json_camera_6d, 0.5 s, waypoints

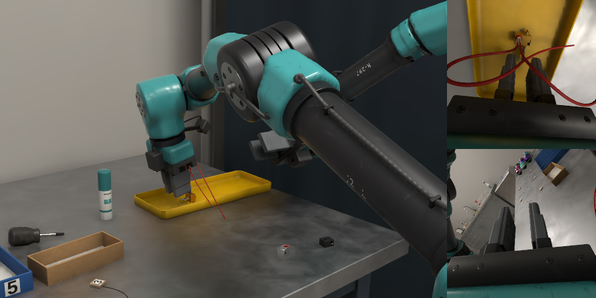R 72 -5 1101, -80 12 -59, -49 45 75, 22. L -92 76 1204, 16 90 40, 62 22 -75, 18. Camera 437, 2 -96 -27
{"right": {"position": [0.072, -0.005, 1.101], "rotation": [-0.352, -0.887, 0.298, -0.488, 0.446, 0.750], "gripper": 0.022}, "left": {"position": [-0.092, 0.076, 1.204], "rotation": [0.770, -0.364, 0.523, 0.618, 0.224, -0.754], "gripper": 0.018}}

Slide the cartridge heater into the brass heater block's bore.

{"right": {"position": [0.073, -0.005, 1.101], "rotation": [-0.352, -0.887, 0.298, -0.488, 0.446, 0.751], "gripper": 0.022}, "left": {"position": [-0.105, -0.021, 1.164], "rotation": [0.771, -0.363, 0.523, 0.617, 0.223, -0.755], "gripper": 0.018}}
